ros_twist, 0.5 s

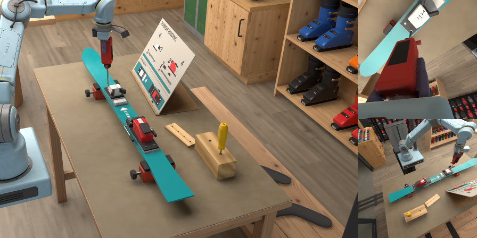R 512 354 268, 0 0 -100, -50 -87 0, 41. Base. Camera 37 -1313 1069, 37 75 -55, 91 -41 5

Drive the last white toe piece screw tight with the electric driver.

twist: {linear: {x: -0.001, y: 0.000, z: -0.014}, angular: {x: 0.00, y: 0.00, z: 0.00}}
gripper: {position: 0.032}
cmd_vel: {linear: {x: 0.000, y: 0.000}, angular: {z: 0.000}}
